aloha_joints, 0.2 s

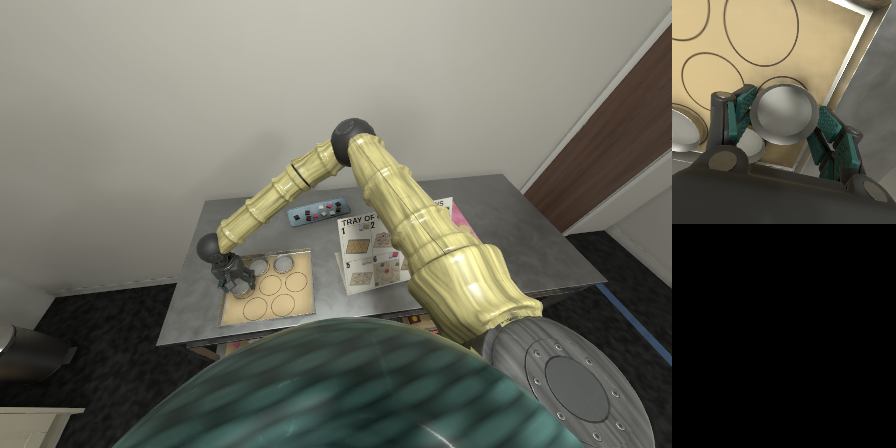R joints 92 6 61 102 85 61 -71, 578 179 856, 0 1 -100, 21 98 1, 77. Torso joints 776. Base. Head -20 50. Camera 123 -27 1620, 60 -22 -77, -34 -94 0
[1.598, 0.104, 1.063, 1.779, 1.484, 1.064, -1.235, 0.69, 0.776, 0.000, 0.000, 0.000, -0.349, 0.873]

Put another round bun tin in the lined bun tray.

[1.576, 0.098, 1.044, 1.762, 1.461, 1.046, -1.233, 0.65, 0.776, 0.000, 0.000, 0.000, -0.347, 0.872]
